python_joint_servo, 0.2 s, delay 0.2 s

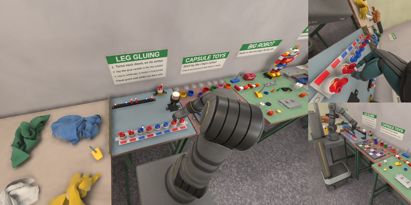R joints 41 3 2 129 43 68 -158, 342 -84 888, 31 0 -95, 2 100 1, 8, tips 13 24 105, 13 51 106, 5 37 57. Torso joints 472. Base. Head -15 48. Camera 15 138 1442, 65 -17 -74, -26 -97 0
arm.servo_j([0.716, 0.053, 0.030, 2.253, 0.751, 1.189, -2.757])
arm.gripper.move(0.008)
arm.move_thumb(0.013, 0.024, 0.105)
arm.move_index(0.013, 0.051, 0.106)
arm.move_middle(0.005, 0.037, 0.057)
torso.move(0.472)
base.move(0.000, 0.000, 0.000)
head.move(-0.264, 0.839)

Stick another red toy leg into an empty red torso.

arm.gripper.move(0.017)
arm.move_thumb(0.013, 0.019, 0.104)
arm.move_index(0.013, 0.060, 0.105)
arm.move_middle(0.006, 0.037, 0.062)
